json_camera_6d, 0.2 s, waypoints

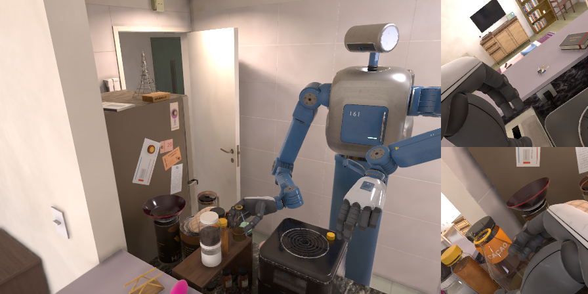R 78 328 1255, -60 60 -53, -76 -22 62, 64, tips 23 23 176, 30 107 178, 5 110 178, -17 108 172, -40 106 155. L 422 283 974, -17 97 17, 63 -3 78, 47, tips 21 -32 177, 34 -100 178, 9 -100 178, -14 -57 94, -30 -56 84. Camera 1957, -3 -94 -34
{"right": {"position": [0.078, 0.328, 1.255], "rotation": [-0.254, -0.771, -0.584, -0.758, -0.217, 0.616], "gripper": 0.064, "thumb": [0.023, 0.023, 0.176], "index": [0.030, 0.107, 0.178], "middle": [0.005, 0.110, 0.178], "ring": [-0.017, 0.108, 0.172], "little": [-0.040, 0.106, 0.155]}, "left": {"position": [0.422, 0.283, 0.974], "rotation": [-0.761, -0.239, 0.604, 0.627, -0.027, 0.779], "gripper": 0.047, "thumb": [0.021, -0.032, 0.177], "index": [0.034, -0.100, 0.178], "middle": [0.009, -0.100, 0.178], "ring": [-0.014, -0.057, 0.094], "little": [-0.030, -0.056, 0.084]}}

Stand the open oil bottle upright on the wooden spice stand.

{"right": {"position": [0.078, 0.328, 1.255], "rotation": [-0.254, -0.771, -0.584, -0.758, -0.217, 0.616], "gripper": 0.082, "thumb": [0.022, 0.015, 0.177], "index": [0.030, 0.117, 0.178], "middle": [0.005, 0.118, 0.178], "ring": [-0.017, 0.118, 0.172], "little": [-0.039, 0.117, 0.155]}, "left": {"position": [0.422, 0.283, 0.974], "rotation": [-0.761, -0.238, 0.604, 0.627, -0.027, 0.779], "gripper": 0.047, "thumb": [0.021, -0.032, 0.177], "index": [0.034, -0.100, 0.178], "middle": [0.009, -0.101, 0.178], "ring": [-0.014, -0.057, 0.094], "little": [-0.030, -0.056, 0.084]}}
